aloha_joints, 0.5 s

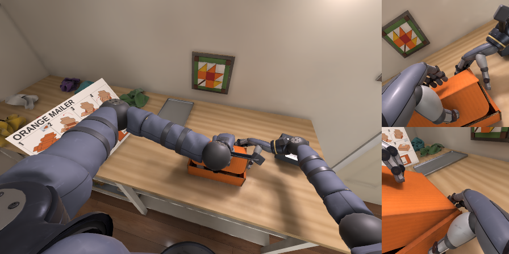R joints 48 18 -51 48 106 -68 -28, 564 -41 53, -53 51 -67, 69 72 0, 96, tips 15 -12 123, 21 106 124, 4 106 125, -13 106 121, -28 104 102. L joints 71 27 -96 121 21 -88 107, 487 13 154, 19 -17 -97, -98 -12 -17, 64, tips 15 -5 124, 21 -84 125, 4 -84 125, -13 -85 122, -27 -87 109. Torso joints 768. Base. Camera 123 29 660, 63 25 -73, 37 -93 0
[1.245, 0.473, -1.675, 2.104, 0.359, -1.529, 1.876, 0.67, 0.015, -0.005, 0.124, 0.021, -0.084, 0.125, 0.004, -0.084, 0.125, -0.013, -0.085, 0.122, -0.027, -0.087, 0.109, 0.844, 0.319, -0.894, 0.837, 1.853, -1.179, -0.491, 1.00, 0.015, -0.012, 0.123, 0.021, 0.106, 0.124, 0.004, 0.106, 0.125, -0.013, 0.106, 0.121, -0.028, 0.104, 0.102, 0.768, 0.000, 0.000, 0.000]

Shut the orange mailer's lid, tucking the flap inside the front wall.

[1.206, 0.428, -1.759, 2.080, 0.204, -1.589, 1.919, 0.51, 0.015, -0.012, 0.125, 0.021, -0.084, 0.125, 0.004, -0.084, 0.125, -0.013, -0.085, 0.122, -0.027, -0.087, 0.109, 0.847, 0.316, -0.895, 0.832, 1.853, -1.184, -0.494, 0.99, 0.015, -0.012, 0.123, 0.021, 0.105, 0.125, 0.004, 0.107, 0.125, -0.013, 0.106, 0.121, -0.028, 0.104, 0.103, 0.768, 0.000, 0.000, 0.000]
